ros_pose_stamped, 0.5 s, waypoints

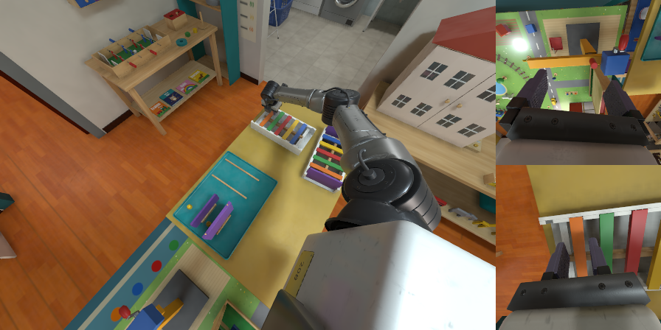R 452 -698 89, 0 -34 -94, -100 0 0, 35. L 349 383 329, 8 -5 -100, -28 -96 2, 94. Base. Head -57 64. Camera 194 -52 794, 24 -36 -90, -84 -55 0
right_pose: {position: {x: 0.4519, y: -0.6984, z: 0.0890}, orientation: {x: 0.696, y: -0.697, z: 0.124, w: 0.122}}
right_gripper: {position: 0.0350}
left_pose: {position: {x: 0.3490, y: 0.3832, z: 0.3288}, orientation: {x: 0.989, y: -0.141, z: 0.045, w: 0.018}}
left_gripper: {position: 0.0940}
base: {forward: 0.0000, left: 0.0000, turn_left: 0.000}
head: {pan: -0.993, tilt: 1.125}

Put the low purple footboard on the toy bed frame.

right_pose: {position: {x: 0.4480, y: -0.5934, z: 0.1157}, orientation: {x: 0.858, y: -0.483, z: 0.152, w: 0.086}}
left_pose: {position: {x: 0.3489, y: 0.3833, z: 0.3288}, orientation: {x: 0.989, y: -0.141, z: 0.045, w: 0.018}}
base: {forward: 0.0001, left: 0.0000, turn_left: 0.000}
head: {pan: -0.991, tilt: 1.125}
